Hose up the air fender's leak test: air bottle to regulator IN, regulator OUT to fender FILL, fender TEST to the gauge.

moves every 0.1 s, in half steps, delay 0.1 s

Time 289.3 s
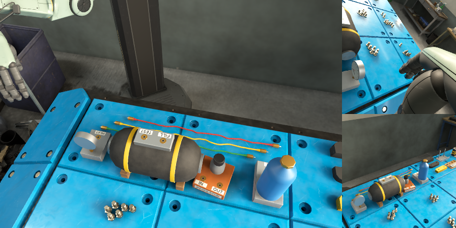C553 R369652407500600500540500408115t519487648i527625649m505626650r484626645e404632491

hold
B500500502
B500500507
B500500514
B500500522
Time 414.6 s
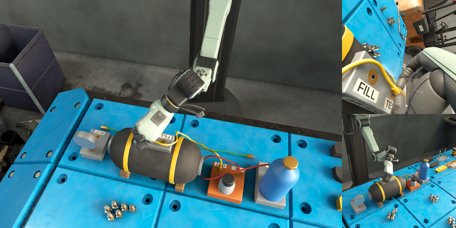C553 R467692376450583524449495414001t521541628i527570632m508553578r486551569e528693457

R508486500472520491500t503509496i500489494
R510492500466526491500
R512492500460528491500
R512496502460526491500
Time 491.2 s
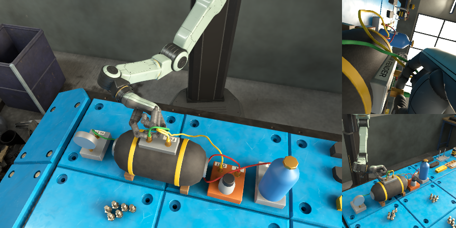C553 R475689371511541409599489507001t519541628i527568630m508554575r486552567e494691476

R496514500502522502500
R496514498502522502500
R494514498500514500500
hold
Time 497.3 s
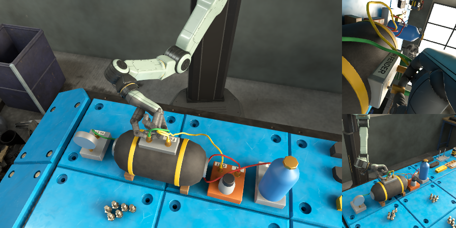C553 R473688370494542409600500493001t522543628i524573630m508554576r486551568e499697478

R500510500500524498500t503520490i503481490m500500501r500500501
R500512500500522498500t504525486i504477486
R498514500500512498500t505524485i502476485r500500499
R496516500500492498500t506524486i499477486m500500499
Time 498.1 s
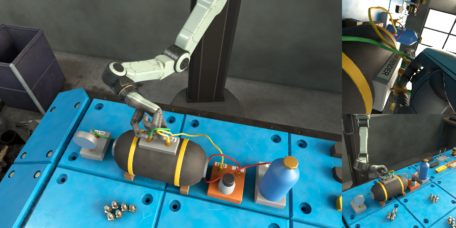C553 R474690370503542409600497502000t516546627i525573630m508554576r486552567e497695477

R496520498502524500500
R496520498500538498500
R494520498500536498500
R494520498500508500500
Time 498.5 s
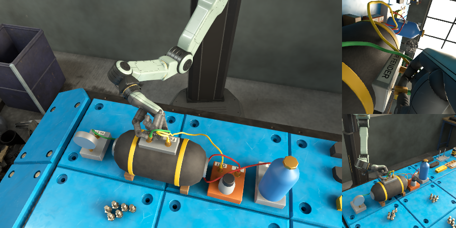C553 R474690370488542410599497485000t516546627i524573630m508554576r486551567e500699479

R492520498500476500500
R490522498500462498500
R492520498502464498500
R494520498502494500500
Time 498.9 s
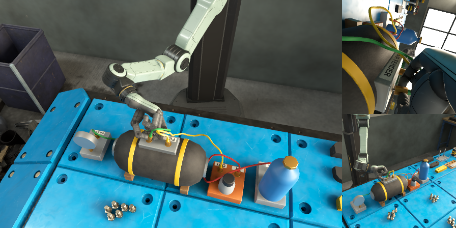C553 R474690370503542409600496501000t516546626i524573630m508554576r486551567e497696478

R494520498502522500500
R494518500500520500500
R494518498500508500500
hold
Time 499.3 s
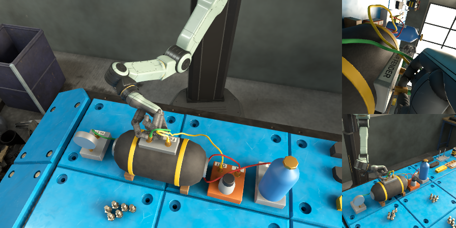C553 R474690370496542409600496494000t516546627i524573630m508554576r486551567e499697478

hold
R492520498500518500500
R492520500500530500500
R490522502502506500500
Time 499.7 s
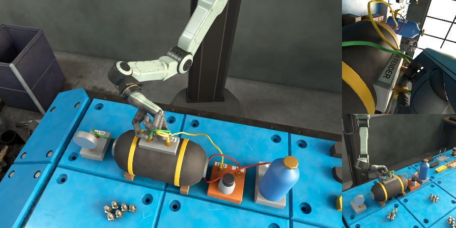C553 R473691370488542410599496485000t516546627i524573630m508554576r486551567e500699480

R488522498502476500500
R486524498500462500500
R486524498500466500500
R490522498502494500500
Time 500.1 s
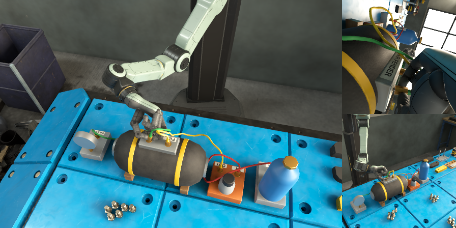C553 R474691370503541409600496502000t516546626i524573630m508554576r486551567e497695478

R492522500502522500500
R492522500502520500500
hold
R490522498500502500500
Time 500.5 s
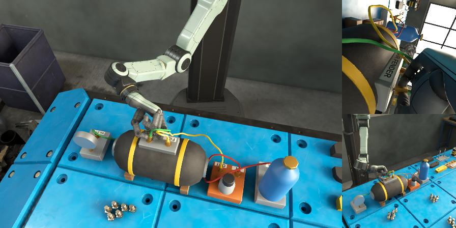C553 R473691370496542409600496494000t516546626i524573630m508554576r486551567e498697479

hold
hold
R490524500502518500500
R490524500502530500500
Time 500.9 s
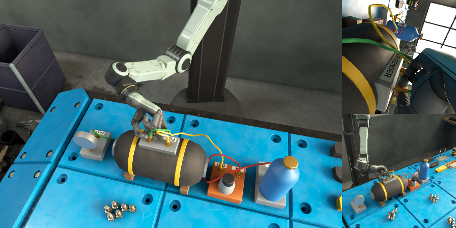C553 R473691370494542409600496492000t516546626i524574630m508554576r486551567e499698479

R488526502502506500500
R484526499502476500500
R484526497502462500500
R486526498502464500500
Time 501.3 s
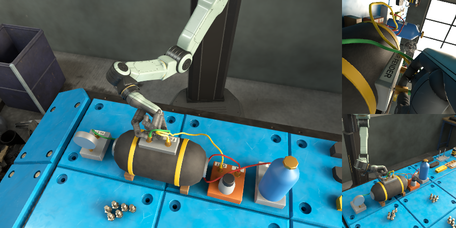C553 R473691370497542409600496494000t516547626i524574631m508554576r486551567e499698479

R488526500502494500500
R490526502502522502500
R490526502502522502500
hold
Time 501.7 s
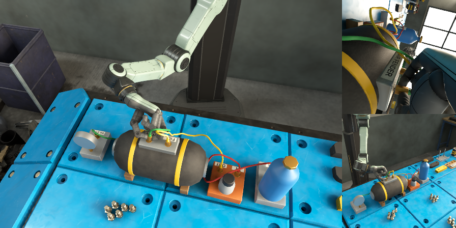C553 R473691371497542409600496495000t516547626i524574631m508554576r486551567e497696478

hold
R488528500500518500500
R488528502502530500500
R488528502502506500500
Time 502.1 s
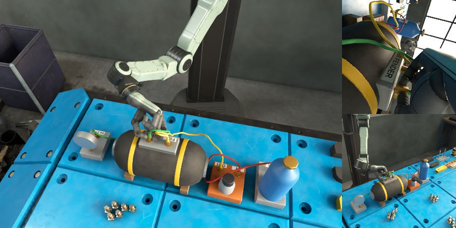C553 R472692371488542410599496485000t516547626i524574631m508554576r486551567e500700480

R484524499500476502500
R482526499502462502500
R484526499502464500500i506473483
R488526500502494500500
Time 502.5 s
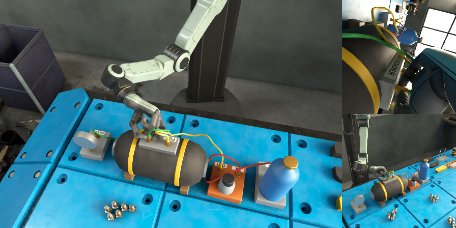C553 R472692370503542409600496502000t517548626i523576632m508554576r486551567e497695478

R490526502502522502500
R492524502502522502500
hold
hold
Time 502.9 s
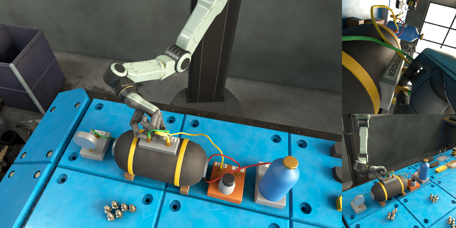C553 R472692371496542409600496493000t517548626i523576631m508554576r486551567e498697479

R492516500
R496510500
R498502500
R500496502
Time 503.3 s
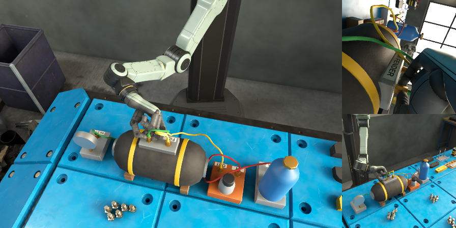C553 R472692371496542409600496493000t518547626i523575631m508554576r486551567e498698479

R500496502
R500496500
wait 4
R498494502
hold
hold
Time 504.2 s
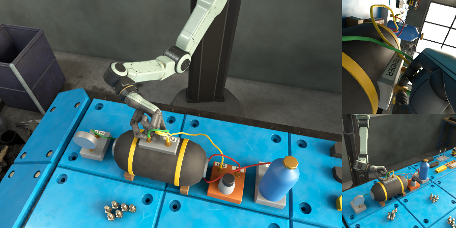C553 R472691370495542409600496493000t519547627i524575631m508554576r486551567e498698479

R498496504
R498498502
Rt505514492i504479488m500499503r500499503
R500498502t503500498i501492495m500499507r500499507
R500500502t503489502i499502499m500497510r500499509
Rt502488502i498504499m500498509r500499507
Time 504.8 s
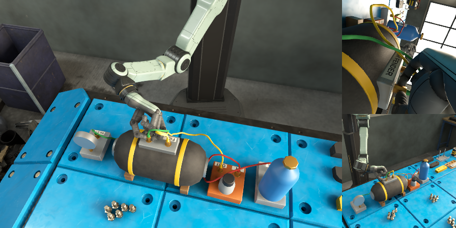C553 R472691370495542409600496493000t520546627i525575632m508553579r486550570e498698479

R498500502t502489502m500500507r500499508
Rt500495501i499503499r500499508
Rt500499500r500499507
Rt500501500i500500499
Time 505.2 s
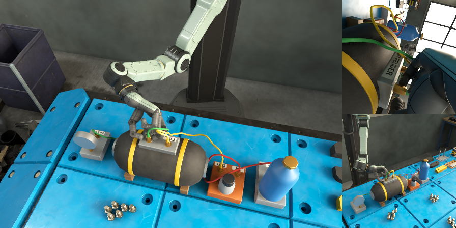C553 R472691371495542409600496493013t523533629i523579631m508552589r486549580e498698479

Rt500501500
Ri500499500r500501500
R502500498r500501499
Ri500498501r500500498
R502500500
R502498506r500500499
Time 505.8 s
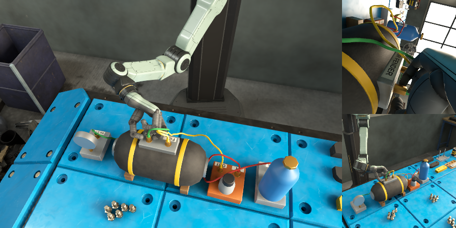C553 R472691371495542409600496493012t522534629i523579630m508552589r486548582e498698479

R502496514r500500499
R499490526r500501499
R497484538
R490478552r500500499
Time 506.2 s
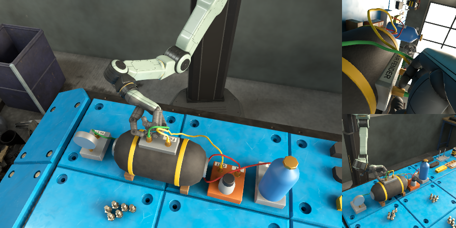C553 R472690374495542409600496493011t522534629i523578631m508552589r486548580e498699481

R482470561
R478460567
R478452571
R479444573
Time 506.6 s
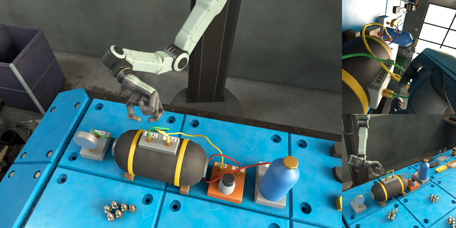C553 R469683387495542409600496493011t522534629i523578631m508552589r486548580e496701486

R484442569
R488454554
R493470534
R498484514
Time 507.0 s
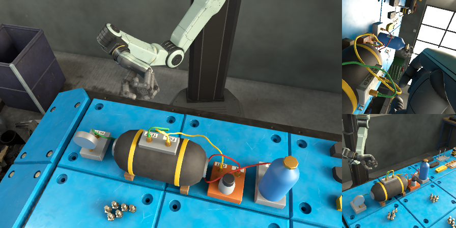C553 R465672402495542409600496493011t522534629i523578631m508552589r486548579e491700491

hold
hold
hold
hold
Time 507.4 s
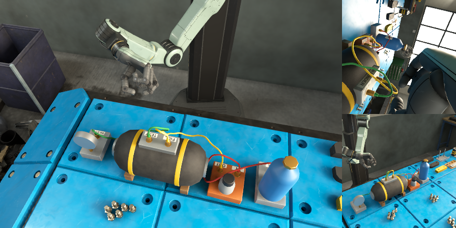C553 R465670403495542409600496493011t522534629i523578631m508552589r486548579e490699492

hold
R500502500
hold
R500502500
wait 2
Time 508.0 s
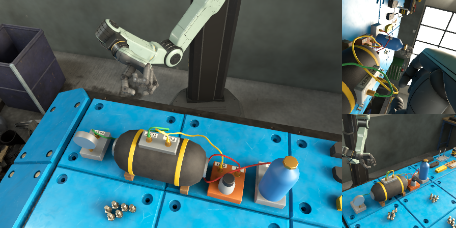C553 R465670403495542409600496493011t522534629i523578631m508552589r486548579e490699492

hold
hold
hold
hold
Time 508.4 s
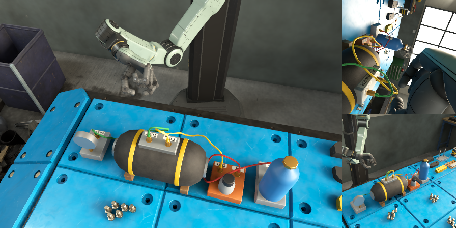C553 R465670403495542409600496493011t522534629i523578631m508552589r486548579e490699492

hold
hold
hold
hold
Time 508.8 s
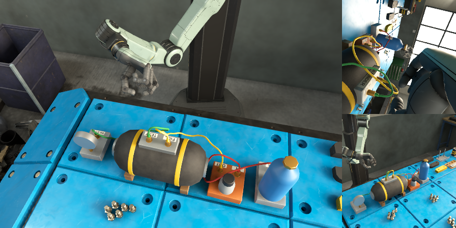C553 R465670403495542409600496493011t522534629i523578631m508552589r486548579e490699492

done
